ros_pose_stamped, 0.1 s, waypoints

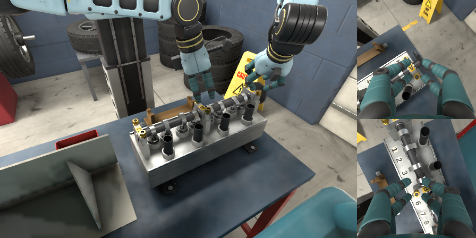R 429 74 204, 11 26 -96, 92 -38 0, 20, tips 19 -18 131, 19 18 131, -19 18 131, -19 -18 131. L 465 248 207, -41 30 -86, 57 82 0, 20, tips 19 18 131, 19 -18 131, -19 -18 131, -19 18 131. Base. Camera 796 -202 509, -66 35 -66, 48 88 0
right_pose: {position: {x: 0.4290, y: 0.0736, z: 0.2037}, orientation: {x: -0.823, y: -0.550, z: -0.120, w: 0.079}}
right_gripper: {position: 0.0203}
right_thumb: {thumb_x: 0.0185, thumb_y: -0.0182, thumb_z: 0.1314}
right_index: {index_x: 0.0186, index_y: 0.0183, index_z: 0.1311}
right_middle: {middle_x: -0.0186, middle_y: 0.0184, middle_z: 0.1313}
right_ring: {ring_x: -0.0186, ring_y: -0.0183, ring_z: 0.1312}
left_pose: {position: {x: 0.4652, y: 0.2483, z: 0.2066}, orientation: {x: -0.290, y: -0.920, z: -0.082, w: 0.251}}
left_gripper: {position: 0.0204}
left_thumb: {thumb_x: 0.0185, thumb_y: 0.0182, thumb_z: 0.1313}
left_index: {index_x: 0.0186, index_y: -0.0184, index_z: 0.1308}
left_middle: {middle_x: -0.0186, middle_y: -0.0182, middle_z: 0.1315}
left_ring: {ring_x: -0.0186, ring_y: 0.0183, ring_z: 0.1313}
base: {forward: 0.0000, left: 0.0000, turn_left: 0.000}

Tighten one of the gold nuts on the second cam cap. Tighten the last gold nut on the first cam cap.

right_pose: {position: {x: 0.4231, y: 0.0750, z: 0.2026}, orientation: {x: -0.690, y: -0.709, z: -0.103, w: 0.106}}
right_gripper: {position: 0.0217}
right_middle: {middle_x: -0.0186, middle_y: 0.0181, middle_z: 0.1312}
right_ring: {ring_x: -0.0186, ring_y: -0.0185, ring_z: 0.1313}
left_pose: {position: {x: 0.4626, y: 0.2439, z: 0.2049}, orientation: {x: -0.095, y: -0.964, z: -0.027, w: 0.247}}
left_gripper: {position: 0.0212}
left_index: {index_x: 0.0186, index_y: -0.0191, index_z: 0.1307}
left_middle: {middle_x: -0.0186, middle_y: -0.0186, middle_z: 0.1310}
left_ring: {ring_x: -0.0186, ring_y: 0.0189, ring_z: 0.1305}
base: {forward: 0.0001, left: 0.0000, turn_left: 0.000}
